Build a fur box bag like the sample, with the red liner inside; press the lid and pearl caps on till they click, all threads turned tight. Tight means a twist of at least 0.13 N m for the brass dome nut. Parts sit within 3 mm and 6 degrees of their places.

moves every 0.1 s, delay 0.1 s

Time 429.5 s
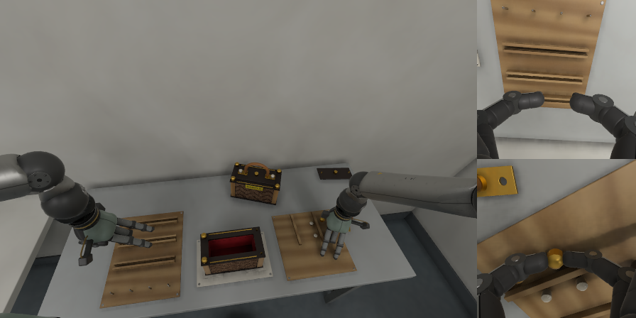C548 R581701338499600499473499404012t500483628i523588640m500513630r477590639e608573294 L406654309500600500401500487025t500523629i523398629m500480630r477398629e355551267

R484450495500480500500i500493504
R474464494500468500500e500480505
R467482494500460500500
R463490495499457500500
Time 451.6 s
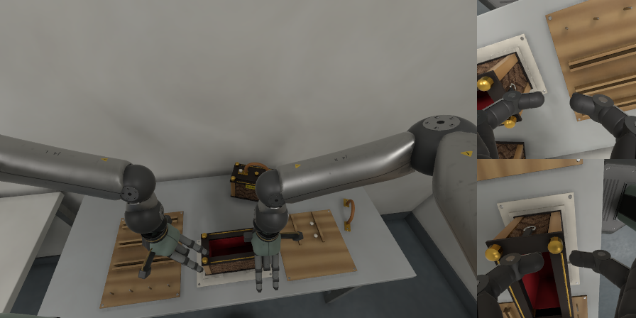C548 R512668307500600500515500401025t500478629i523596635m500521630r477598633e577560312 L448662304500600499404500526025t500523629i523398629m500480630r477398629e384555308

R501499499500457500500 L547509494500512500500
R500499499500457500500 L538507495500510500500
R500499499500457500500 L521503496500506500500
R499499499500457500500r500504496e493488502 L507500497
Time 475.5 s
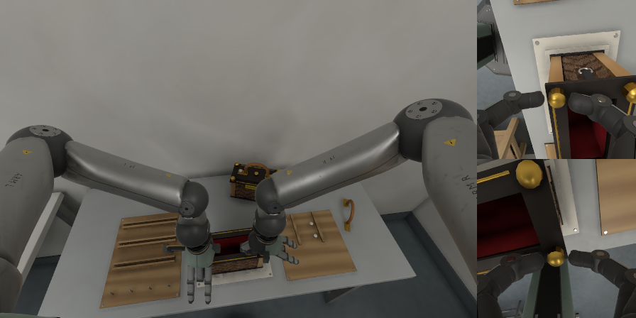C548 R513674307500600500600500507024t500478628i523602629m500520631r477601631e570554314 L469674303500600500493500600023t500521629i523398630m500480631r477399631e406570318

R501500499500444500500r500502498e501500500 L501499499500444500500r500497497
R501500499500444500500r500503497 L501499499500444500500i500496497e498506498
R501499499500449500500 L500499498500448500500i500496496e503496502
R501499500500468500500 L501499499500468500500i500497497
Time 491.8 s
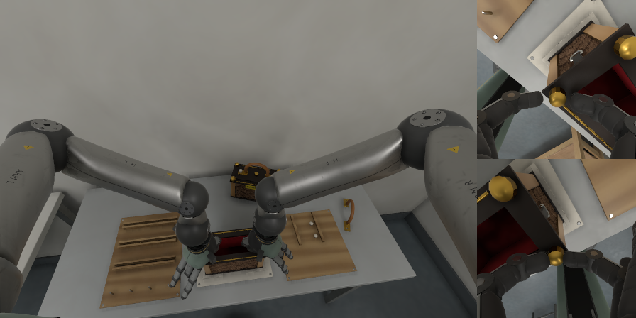C548 R512674307500600499592500462012t500484628i523584643m500514630r477580644e573559314 L469674303500600499564500577026t500523629i523397629m500479631r477400631e407568319

R500500499500514500500i500498501r500498500
R501500499500510500500i500495502
R501500499500507500500
R501500499500506500500
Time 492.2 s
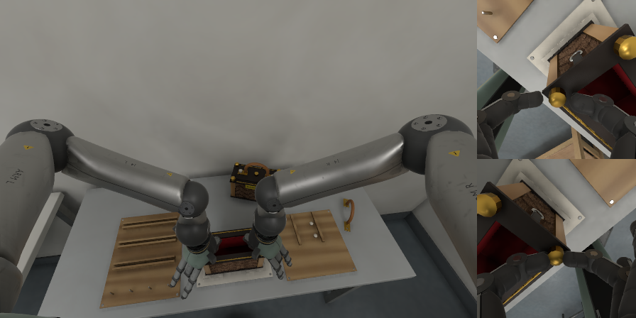C548 R512674307500600499581499442012t500484628i523582643m500513630r477577645e574561313 L469674303500600499564500577026t500523629i523398629m500479631r477400631e407568319

R501500499500507500500i500498501
R501500499500507500500
R500500499500507500500
R500501499500507500500
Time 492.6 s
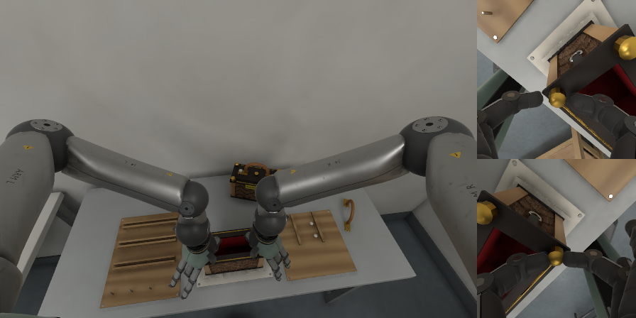C548 R512674307500600499575499434011t500484628i523579645m500513630r477577645e575561313 L469674303500600499564501577026t500523629i523398629m500479631r477400631e407568319

R500501499500507500500
R501500499501507500500
R501500499501507500500
R501501499500507500500
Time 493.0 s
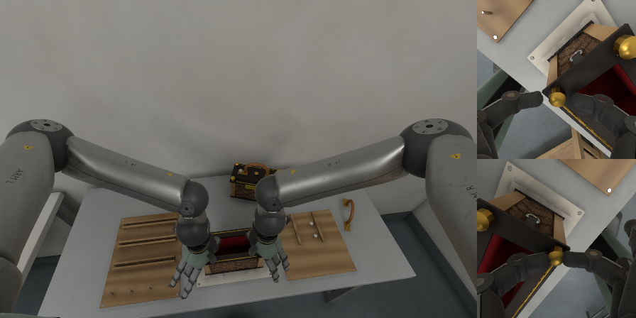C548 R512674307500600499568500426011t500484628i523578645m500513630r477577645e575562312 L469674303500600499564500577026t500523629i523398629m500479631r477400631e407568319

R501501499500507500500
R501501499500507500500
R501501499500507500500
R501500499500507500500
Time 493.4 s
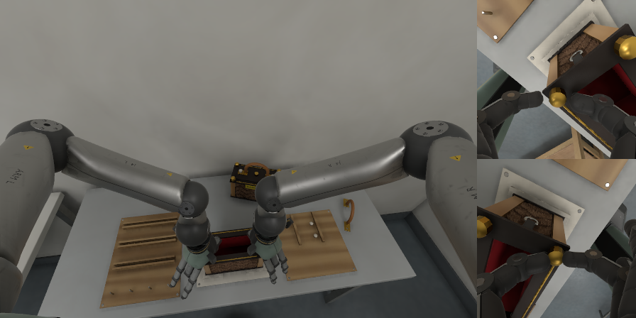C548 R512674307500600500560500420011t500485628i523578645m500513630r477577645e576563312 L469674303500600499564500577026t500523629i523398629m500479631r477400631e407568319

R501500499500507500500
R501501499500507500500
R501499499500498500500
hold
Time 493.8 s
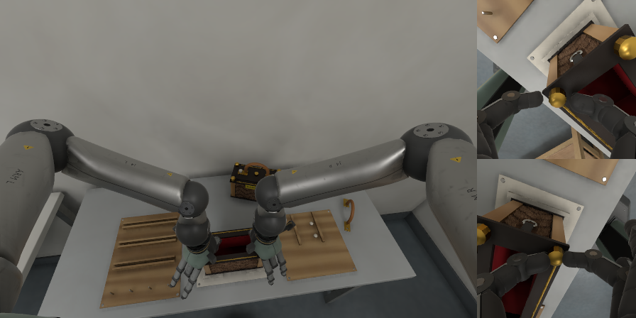C548 R512674307500600500551500414011t500485628i523578645m500513630r477577645e576564312 L469674303500600499564501577026t500523629i523398629m500479631r477400631e407568319

hold
hold
hold
R500500499500508500500
R500501499500515501500
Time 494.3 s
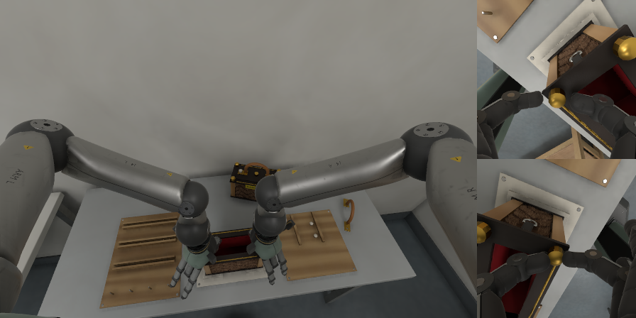C548 R512674307500600500555499417011t500484628i523578645m500513630r477577645e576564312 L469674303500600499564501577026t500523629i523398629m500479631r477400631e407568319

R500501498500518501500
R501501498500517500500
R501501499500511500500
hold
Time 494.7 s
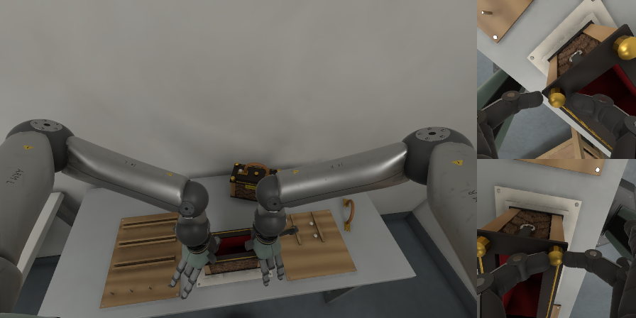C548 R512674307500600499534500406011t500484628i523578645m500513630r477577645e577566311 L469674303500600499564501577026t500523629i523398629m500479631r477400631e407568319

hold
R501499499500500500500
hold
hold
hold
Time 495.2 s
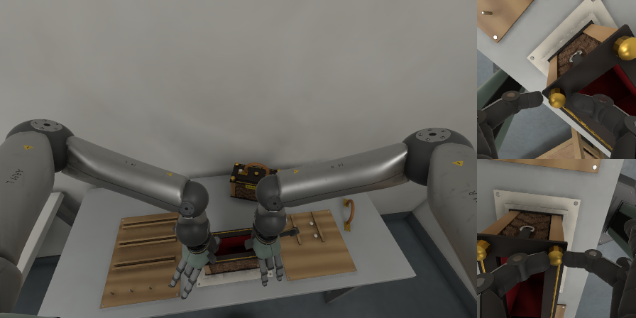C548 R512673307500600499531499405011t500484628i523578645m500513630r477577645e577566311 L469674303500600499564501577026t500523629i523398629m500479631r477400631e407568319

Rt500513492m500478485
Rt500506497m500490495
Rt500499500m500499500
Rm500501500
Rt500499500
Rt500499500m500501500
Rt500497500i500503499m500503500r500503499
Rt500493500i500508496m500507500r500508496
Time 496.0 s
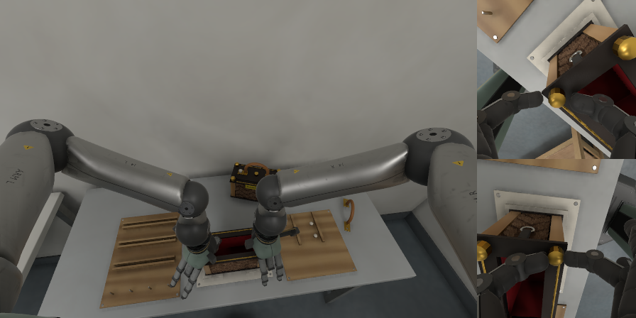C548 R512673307500600499531499405014t500483628i523578645m500515630r477577645e577566311 L469674303500600499564501577026t500523629i523398629m500479631r477400631e407568319

Rt500493501i500514492m500507500r500513493
Rt500497500i500514492m500504500r500514492
Rt500499500i500513491r500515490
Rt500501500i500510492r500512491
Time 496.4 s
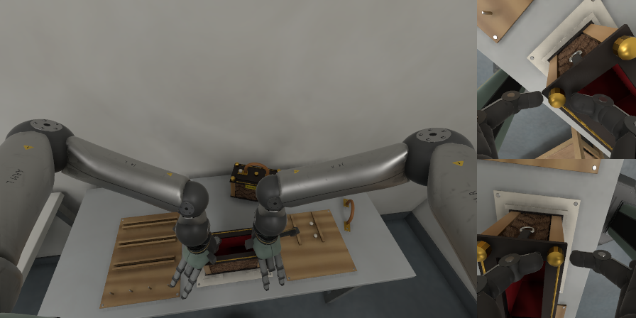C548 R512674307500600499531499405026t500477628i523595636m500521630r477594636e578566311 L469674303500600499564501577026t500523629i523398629m500479631r477400631e407568319

Ri500507494r500507495
Rr500504497
Rr500503498
R500499499i500501499
R500490499500498500500i500501499 L500491499
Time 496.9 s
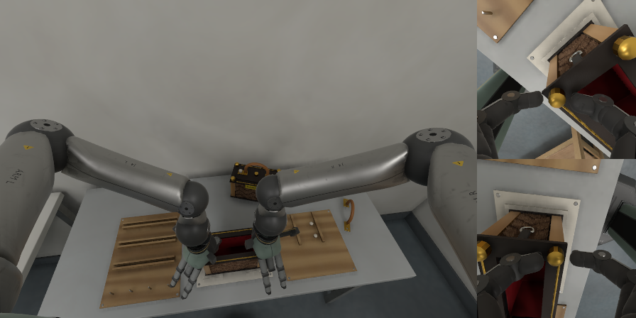C548 R512674307500600499531499405025t500478628i523601630m500521630r477602630e577566311 L469674303500600499564501577026t500523629i523398629m500479631r477400631e407568319

R500480500500494500500 L500480499
R499482504501481500500 L500476507501497500500
R499492508501467500500 L498478518500494501500
R499498510500460500500 L497486530500490500500
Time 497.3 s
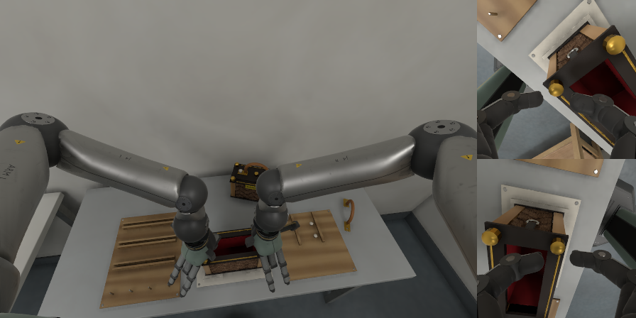C548 R512668308500600500543500410025t500478628i523602629m500521630r477603629e578562312 L469667304500600500562500578026t500523629i523398629m500479631r477400631e405564319

R498500510499459500500 L495495539500487500500
R498500511500458500500e491488503 L495505535500488500500
R498500510500457500500e489484504 L497512523500492500500
R499499509501458500500e491487503 L499510509
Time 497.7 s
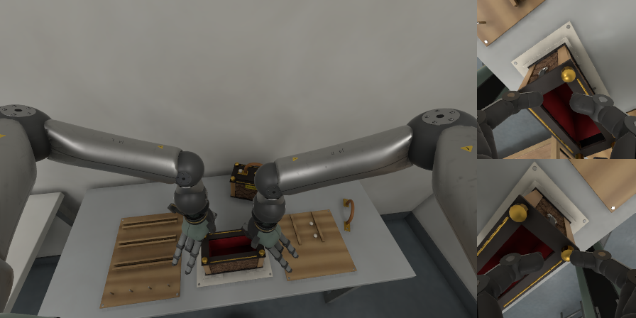C548 R511668313500600499588500452025t500478628i523602629m500521630r477603629e575557313 L467665319500600499548501588026t500523629i523398629m500479631r477400631e402561318

R499499509500458500500e493489502 L500503501501499500500
R500499510500458500500e491488502 Le500499500
R499500510500458500500
R499499510500458500500
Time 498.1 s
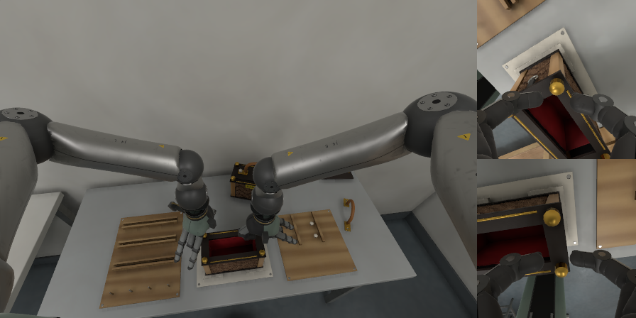C548 R511668318500600499598500521025t500478628i523602629m500521630r477603629e570550315 L467667321500600500545500589026t500523629i523398629m500479631r477400631e402562318

R499500510500457500500
R499499510500458500500
R499499510500459500500
R499499508500464501500
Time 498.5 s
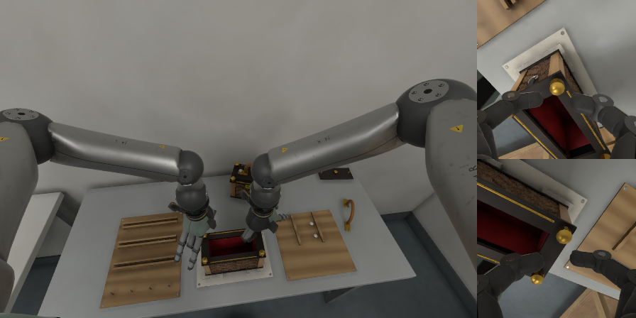C548 R510668323500600499566500575025t500478628i523602629m500521630r477603629e565545315 L467667321500600500545500589026t500523629i523398629m500479631r477400631e402562318

R500499506500471501500
R501499503500483500500
hold
hold
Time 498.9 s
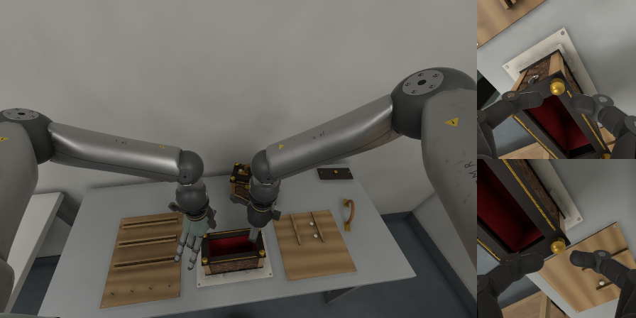C548 R510668326500600499536501593025t500478628i523602629m500521630r477603629e563543315 L467667321500600500545500589026t500523629i523398629m500479631r477400631e402562318

R501505499 L501505499
R501510499501500500500 L501510499
R501512499 L501512499
R501511499 L501511500500499500500
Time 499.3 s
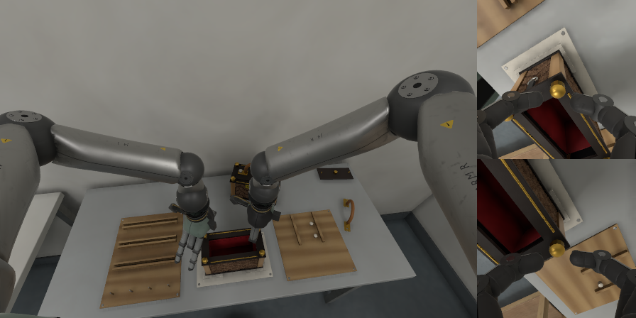C548 R510671326500600500535500594025t500478628i523602629m500521630r477603629e562545315 L467670321500600500546500589026t500523629i523398629m500479631r477400631e403564318

R500507499 L501507499
L501501499500500500500
hold
R501499498 L500499499
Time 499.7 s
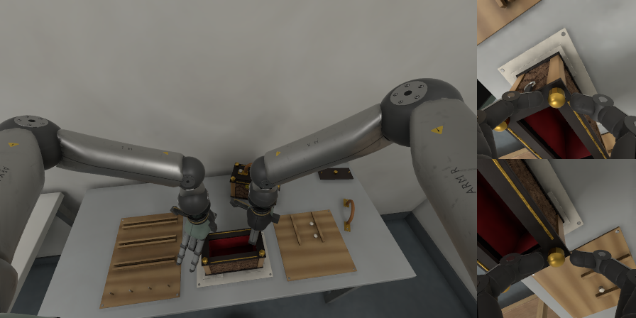C548 R510674326500600500535500594025t500478628i523602629m500521630r477603629e561547315 L467673321500600500545501589026t500523629i523398629m500479631r477400631e404565318

Rt500501500m500499500 Lt500498500m500502500r500498498
Rt500504500m500495500 L501499499500501500500t500495500m500505500
R500499499500501500500 L501499499
R501499499500502500500t500504500m500495500 L501499499500501500500t500496500m500505500
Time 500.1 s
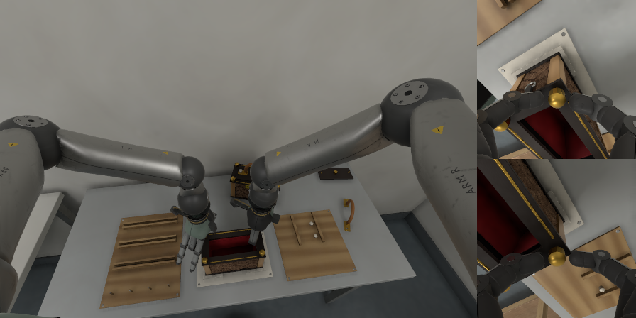C548 R510674326500600500535500594023t500479628i523602629m500520630r477603629e562547315 L467673321500600499545500589022t500521629i523398629m500481631r477400632e403565318

R501499499500502500500m500495500 L500499499500502500500t500497500m500505500
Rt500503500m500495500 Lt500497500m500505500
R500500498500505500500t500498500m500499500 L501499499500505500500t500501499m500501499
R500500498500522500500t500502498i500498502m500494496r500498501 L501499499500521500500t500498497i500501501m500507496r500499499e505494503
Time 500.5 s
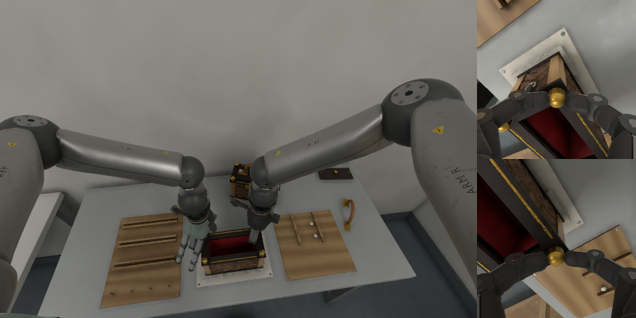C548 R510673326500600500538500593015t500482629i523602629m500515631r477603629e562547315 L467673321500600499547501588015t500518630i523398629m500485631r477400632e403565318

R500499498500540500500t500506496i500494505m500488493r500495504 L501500499500539500500t500494495i500504504m500512492r500502501
R501499498500550500500t500509495i500494505m500485491r500494505e518523497 L501499499501549500500t500491495i500507506m500515491r500505504
R501500498500552500500t500507496i500494505r500494505 L501498499501551500500i500507506r500505504
R501500498500554500500t500508497i500494505m500484492r500494505 L501499499500553500500t500492497i500507505m500515492r500504503
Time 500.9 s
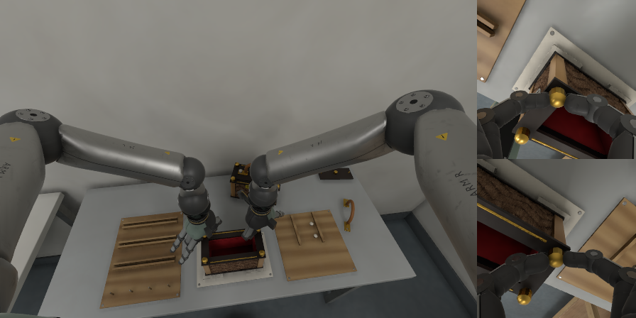C548 R510674326500600499578500562012t500484627i523598633m500514630r477599632e566553315 L467673321500600500584500554012t500516627i523401633m500487630r477405636e405562319

R501500498501554500500i500493505r500493505 L501499499500553500500i500507505r500503502
R501500498500555500500i500493505r500493504 L501499499500554500500i500505504m500516492e510488505
R501500498500554500500t500508496i500494504m500484491r500493504 L502499499500553500500i500506504m500516491r500502501
R500500498500554500500i500494503r500493504 L502499499500554500500i500503502r500503502
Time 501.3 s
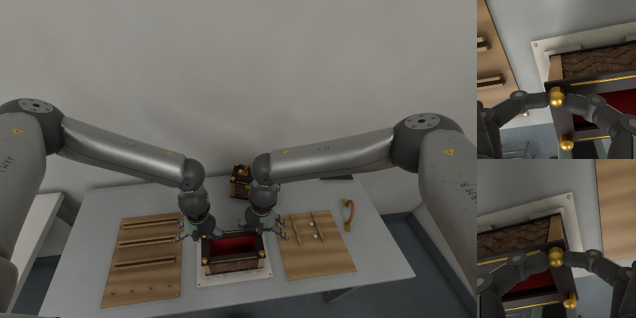C548 R510673326500600499597500475012t500484628i523590639m500513630r477589639e573563313 L467673321500600500595500468012t500516628i523409639m500486630r477410639e409556322

R500500499500550500500i500496502r500493504 L502499499500550500500
R500500499500532500500i500496502r500493504 L502499499500531500500i500497498r500503502
Ri500495502r500494503
L503499499500502500500r500501500
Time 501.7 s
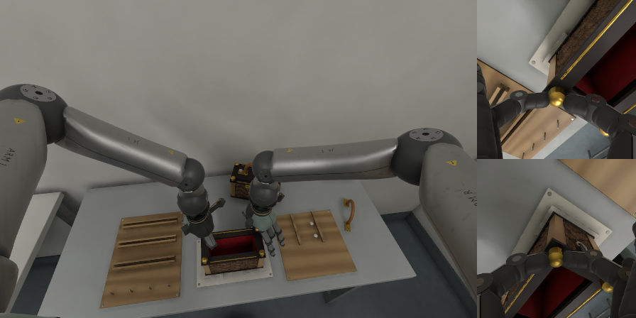C548 R510673326500600499567500425012t500484628i523584642m500513630r477581644e574567312 L466673322500600500561500421012t500516628i523414642m500486630r477413641e410553322

R500500499i500496502
Ri500497501r500498500 Lr500501500
R501499499500500500500 L501499499500500500500r500504502
hold
Lr500504502
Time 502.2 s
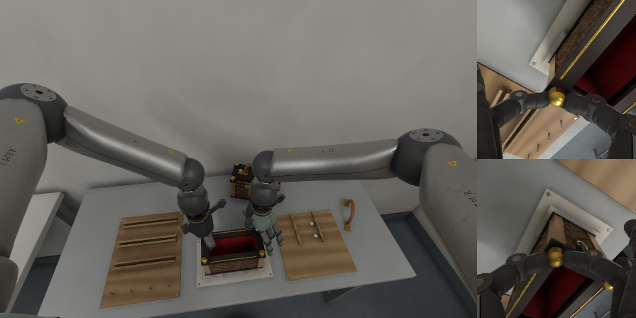C548 R510673326500600499566499425012t500484628i523578645m500513630r477577645e574567312 L466673322500600500560500420012t500516628i523414642m500486630r477418644e411553322

hold
Lr500503501
hold
Lr500503501
hold
Rm500485491
Rt500504498m500492496 Lt500497498i500499499m500508496r500499500
Rt500499500m500499500 Lt500501500i500499500m500501500
Rm500501500 Lm500499500
Rt500499500 Li500499499
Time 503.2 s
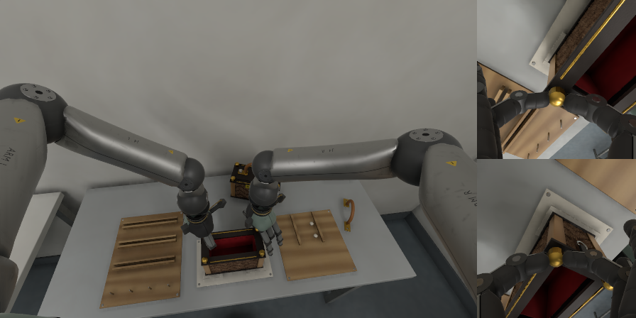C548 R510673326500600499566499425013t500483628i523578645m500514631r477577645e574567312 L467673322500600500561500420014t500517628i523414642m500485631r477421645e411553322

Rt500499500m500501500 L500499499t500501500
Rt500498500i500503499m500502499r500503499 Lt500502500i500498499m500499499r500499499
Rt500494501i500506497m500506500r500506497 Lt500506500i500496498m500495499r500496498
Rt500493501i500514492m500506500r500512494 Lt500507501i500491494m500493500r500487492
Rt500496501i500517490m500504500r500514492 Lt500504501m500495501r500484491
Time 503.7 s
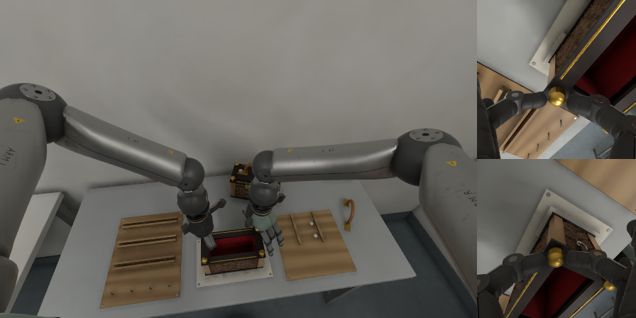C548 R510673326500600499566499425021t500479628i523582643m500518631r477581643e574567312 L466673322500600500561500420021t500520628i523411640m500482630r477419643e410552322

Ri500515490r500516490 Lm500498501r500485490
Ri500511492r500513491 Li500495496r500489492
Rt500501500 Li500496496m500501500r500495496
Ri500504497r500505496 Li500496496
